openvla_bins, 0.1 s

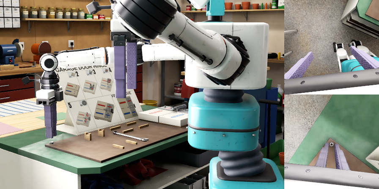R -328 142 1500, 0 99 16, 18 -16 97, 20. L -38 -15 1011, 0 99 17, 16 -16 97, 128. Base. Camera 437, 0 -99 -17

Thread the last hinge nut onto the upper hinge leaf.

128 133 129 128 128 128 40 128 128 128 128 128 128 255 128 128 128
